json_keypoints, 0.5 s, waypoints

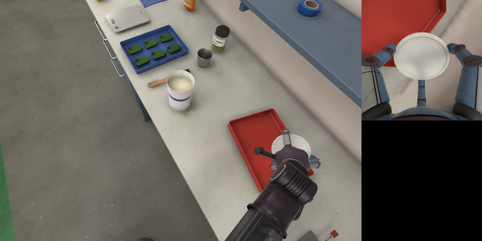R 284 -890 1018, 18 -71 -68, 6 -68 73, 108, tips 0 -63 147, 55 31 147, -51 29 147. Camera 321 -469 1607, 37 -23 -90, -49 -87 2
{"arm": {"points": [262.3, -805.0, 1100.1, 280.8, -846.3, 971.9, 287.8, -933.7, 1064.6], "thumb": [0.0, -63.4, 147.2], "index": [55.3, 31.2, 146.6], "middle": [-50.8, 28.8, 147.0]}}

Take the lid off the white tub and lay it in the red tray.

{"arm": {"points": [262.7, -806.7, 1067.8, 281.0, -850.2, 943.9, 287.6, -929.2, 1023.8], "thumb": [0.0, -29.7, 144.3], "index": [9.9, 3.9, 136.7], "middle": [-7.6, 4.3, 135.9]}}
